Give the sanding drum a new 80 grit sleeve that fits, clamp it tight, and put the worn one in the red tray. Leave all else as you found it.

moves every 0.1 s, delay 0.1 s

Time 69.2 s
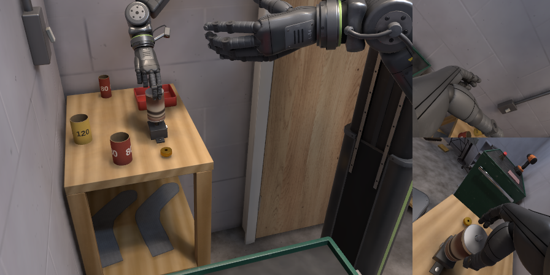C532 R465616494501600499529499404061t512502605i520577606m506576605r492534556l482533550e504527549 L512535390433498575572472564081t513510603i518411604m503411605r489410602l476412586e612583369

Rt500510500i500490500m500495500
Rt500498500i500496500m499500500
Rt500502499i500500499m499497499
Rt501508499i500499499m500495498r500500498l500500499
Rt501514499i500497500m500493499l500500498
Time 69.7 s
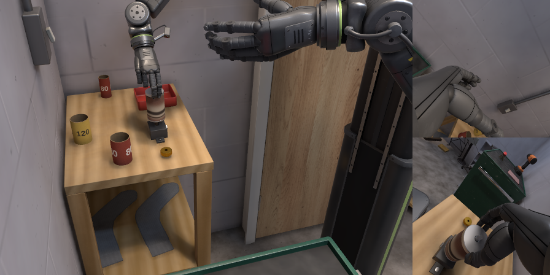C532 R465616494501600499529499404047t513508604i520568605m505567605r492534555l482533549e504527549 L512535390433498575572472564081t513510603i518411604m503411605r489410602l476412586e612583369

Rt501512499i500496500m500494499r500500497
Rt500513499i499493500m500492499l501500498
Ri499493499r500500498l501500498
Rr500500498
Rr500500498l500500498
hold
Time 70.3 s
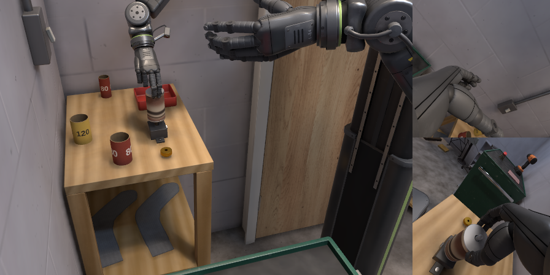C532 R465616494501600499529499404045t513509605i520567605m505566605r492534552l483533546e504527549 L512535390433498575572472564081t513510603i518411604m503411605r489410602l476412586e612583369

R502495500r500500498l500500498
R502489500
R502482500
R502479500r500501498l500501499
R497478503500502500500
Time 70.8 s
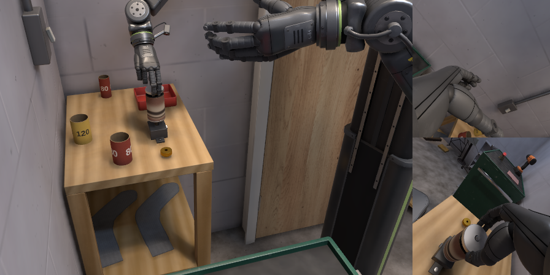C532 R465613494501600499529499404045t513509605i520567605m505566605r492533549l482533544e505526550 L511535390433498575572472564081t513510603i518411604m503411605r489410602l476412586e612583369

R488480508500505500500
R475486516501511500500
R461493525501517500500
R455506529501522500500
R457522528500525501500
